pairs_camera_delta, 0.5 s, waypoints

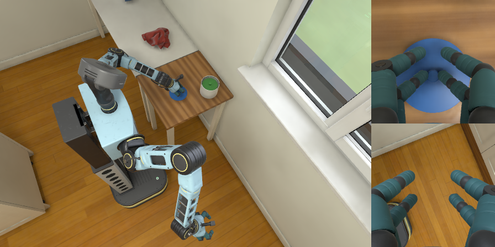R 94 463 1076, 49 32 81, 13 89 -43, 45, tips 19 -31 131, 19 30 131, -19 31 131, -19 -31 131. L -35 -218 1538, 44 16 88, 45 81 -37, 18, tips 19 17 131, 19 -17 131, -19 -14 130, -19 15 130. Base. Camera 2125, 4 -43 -90

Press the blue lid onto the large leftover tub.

R: position x=+0 y=+0 z=+0 grip=+1 index index_x=+0 index_y=+0 index_z=+0 middle middle_x=+0 middle_y=+0 middle_z=+0 ring ring_x=+0 ring_y=+0 ring_z=+0 | L: position x=+9 y=-20 z=-38 grip=+1 thumb thumb_x=+0 thumb_y=+0 thumb_z=+0 index index_x=+0 index_y=+0 index_z=+0 middle middle_x=+0 middle_y=+10 middle_z=-3 ring ring_x=+0 ring_y=-10 ring_z=-4 | base forward=+0 left=+0 turn_left=+0.0
